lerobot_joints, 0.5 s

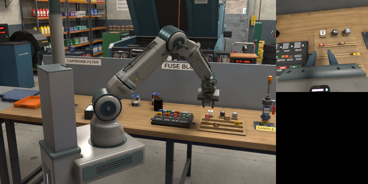R joints 21 43 23 95 30 21 107, 709 36 111, 46 38 -80, 63 -77 0, 38. Torso joints 544. Base. Camera -470 -1030 615, 53 80 -27, 83 -56 0
{"j1.pos": 21.2, "j2.pos": 42.5, "j3.pos": 23.0, "j4.pos": 94.9, "j5.pos": 30.2, "j6.pos": 21.3, "j7.pos": 107.3, "grip.pos": 34, "t1.pos": 544.3, "forward.pos": 0.0, "left.pos": 0.0, "turn_left.pos": 0.0}

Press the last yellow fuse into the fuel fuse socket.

{"j1.pos": 22.9, "j2.pos": 55.0, "j3.pos": 17.1, "j4.pos": 70.0, "j5.pos": 26.4, "j6.pos": 36.7, "j7.pos": 106.5, "grip.pos": 34, "t1.pos": 543.3, "forward.pos": 0.1, "left.pos": 0.0, "turn_left.pos": 0.0}
